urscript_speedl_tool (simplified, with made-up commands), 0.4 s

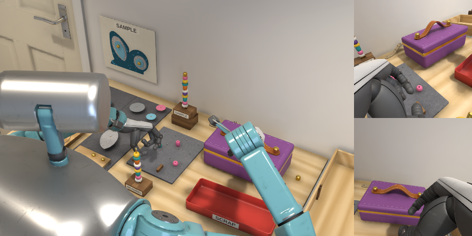R 158 805 903, -31 87 39, 78 0 63, 13, tips 15 27 124, 16 67 126, 6 44 74. L -84 940 1038, 33 86 -39, -73 -3 -68, 11, tips 17 -28 107, 18 -65 108, 7 -44 74. Base. Camera 1026, 0 61 79, 100 0 0

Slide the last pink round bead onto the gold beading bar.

right: speedl(in_tool([0.000, 0.000, 0.000, 0.00, 0.00, 0.00]), a=5)
right: rq_move(220)
right: set_thumb([0.000, 0.000, 0.000])
right: set_index([0.000, 0.000, 0.000])
right: set_middle([0.000, 0.000, 0.000])
left: speedl(in_tool([-0.032, -0.137, 0.100, 0.18, -0.19, -0.26]), a=5)
left: rq_move(225)
left: set_thumb([0.000, 0.000, 0.000])
left: set_index([0.000, 0.000, 0.000])
left: set_middle([0.000, 0.000, 0.000])
set_base([0.000, 0.000, 0.000])
